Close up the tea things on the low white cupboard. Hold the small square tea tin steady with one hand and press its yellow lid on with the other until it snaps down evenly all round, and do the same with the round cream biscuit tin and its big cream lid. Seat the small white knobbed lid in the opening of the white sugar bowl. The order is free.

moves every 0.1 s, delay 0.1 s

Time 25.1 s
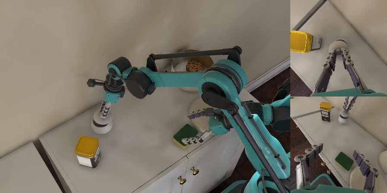C552 R540766417426565519525500597100e637646403 L457775443469595496490501599018e550666388

hold
hold
hold
L501501500
L500504500501500500500
L500506500
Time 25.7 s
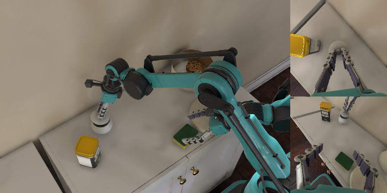C552 R540766417426565519525500597100e637646403 L456776443468595496490500599018e549667389

L500506500
L501505500
L502504500
hold
L504500500
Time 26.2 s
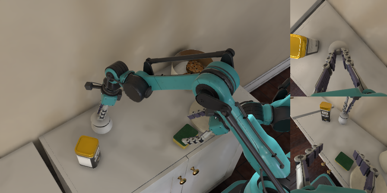C552 R540766417426565519525500597100e637646403 L455779443468595497490500599018e547669389

L505498500
L506498500
L504498500500500497500
L501498500501500495500
L499499500501500492500
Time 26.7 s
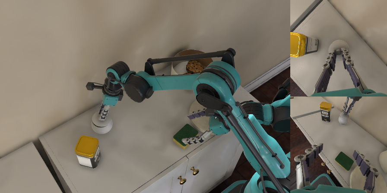C552 R540766417426565519525500597100e637646403 L457780443470595497490500599018e548668389

L498499499501500492500
L498500499501500493500
L498501499500500495500
L499502500
L499501500
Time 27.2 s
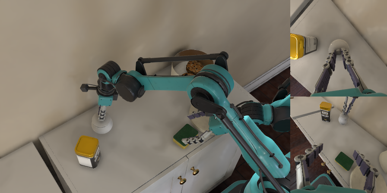C552 R540766417426565519525500597100e637646403 L455781443479598498490500599018e544671389

hold
hold
L501498499
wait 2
R506497509500499500500 L501498500500500500526
R511496521500497500500 L501496500
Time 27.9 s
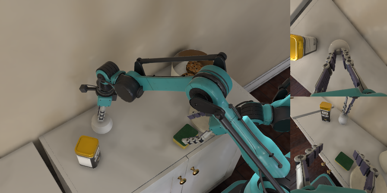C552 R540766417426565519525500597100e637646403 L455781443480598498490500599018e543672390

R518494537500495501500 L503486500
R523493549500493501500 L508474501
R527492558500493501500 L522464503500503500500
R530493562501493500503 L537460504500507499500
R530496563501492500500 L552467507499512498500
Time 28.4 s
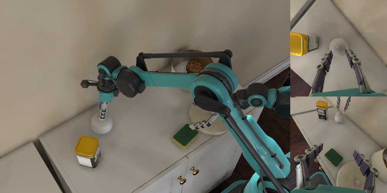C552 R548764434425565512517501599100e642644410 L458774444480598498491500600044e546669388

R530499562501492500508 L563477508499515497500
R529502563501491501500 L569487510499516497500
R529503563501491501504 L572493510499516497500
R529505563501491500500 L573497510498518496500
R530506563501491500503 L574499510498519496500
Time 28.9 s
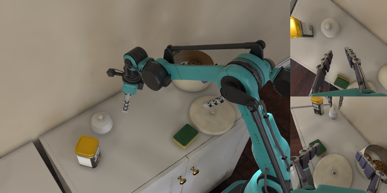C552 R560765461423564503504500600112e646645423 L484766447483599501512501599044e561656384

R530508563501492500500 L574502510498520496500
R529508563500492500500 L573504510499520496500
R529510562500491500500 L573506510499520495500
R529510562500491500500 L573506509498519495500
R529512561501491500500 L573507509498519495500
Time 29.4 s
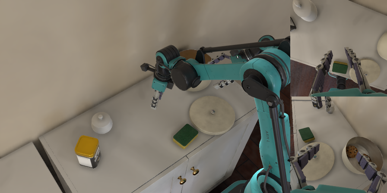C552 R572769487423564493491500600116e648651440 L515768452489599503540502592044e573649382

R529514561501492500500 L573508509498519496500
R528517560501493499500 L572510509499519496500
R528519560500493499500 L572512510499519496500
R526520557500493499500 L571515509499518496500
R525519553500493500500 L570518509498517496500
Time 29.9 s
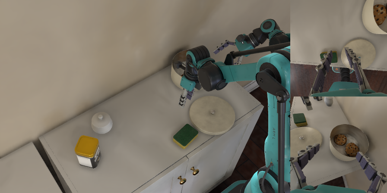C552 R583776513425564484479500598116e652662458 L544772456494600502563502577044e583647382

R520516542500494500500 L567520509498516496500
R515512531501496500500 L563520508499516496500
R508506517 L551517506499513496500
L538512504499510497500
L522507502
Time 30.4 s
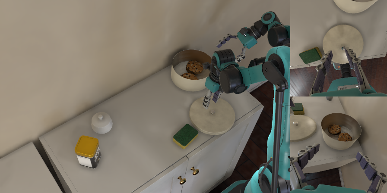C552 R591782528426564478472500596116e655674470 L570780459498600501579501562044e589649388

hold
L503500500500501499500
hold
hold
hold
hold
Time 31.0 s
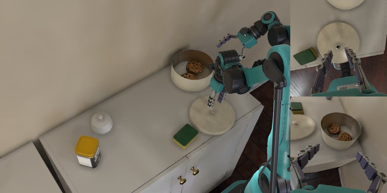C552 R591782528426564479472500596116e655674470 L574782460500600500581500559044e590650390

hold
R499499498 L499499498
hold
hold
R499498498 L499499498
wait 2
R494503497 L500508499
R487509495 L500518499
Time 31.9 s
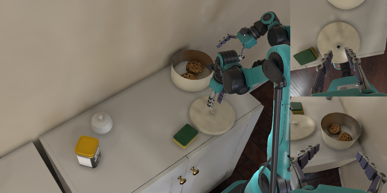C552 R590782528426564479472500596116e655674470 L574782460500600500581500559044e590650390

R479515493 L500528499
R475519492 L499532499
R473520491 L499530499
R474520491500500499500 L500525499
R477517492 L500515499
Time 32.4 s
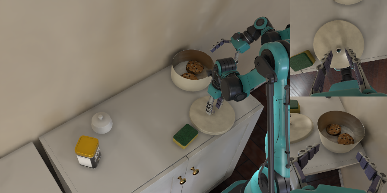C552 R582789526426564479472500596116e650679472 L574793460500600500581500559044e588655399

R481514493
R489508495 L500501498
R494503497500500500500
hold
L500498499500500500465
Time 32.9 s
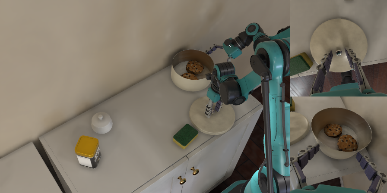C552 R575795524427564479472500596116e646683473 L574797460500600500581500559044e587658402

hold
hold
hold
hold
hold
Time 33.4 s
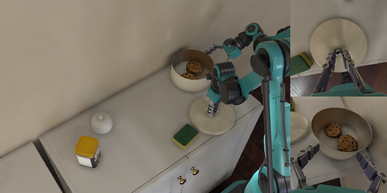C552 R575795524427564478472500596116e646683473 L574797460500600500581500559019e587658402

L500497499
L500487499
L501474501
L500457507
L498446515501500499500
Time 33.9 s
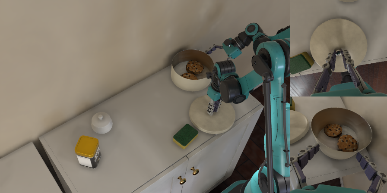C552 R575795524427564478472500596116e646683473 L574794460500600500581500559019e588656400

L492446529
L486452542501500498500
L481462554
L477470561501500498500
L476476563
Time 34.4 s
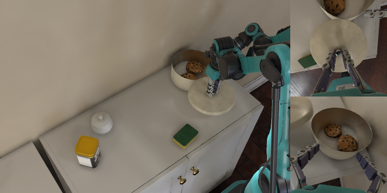C552 R575795524426564479472500596116e645683473 L570774473502600500581499559019e589651393

L475481564502500498500
L475485565
L475490566502500498500
L476497563
L478504557502500498500
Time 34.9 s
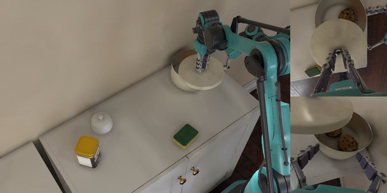C552 R575795524426564479472500596116e646683473 L561767500504600500581496559019e584662406

L483511542
L489515527
L494513512
hold
L499501500
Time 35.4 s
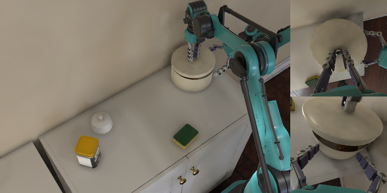C552 R575795524427564479472500596116e646683473 L554771517506600501581494559019e579676418

hold
hold
L500502499
L500505500
L500507500
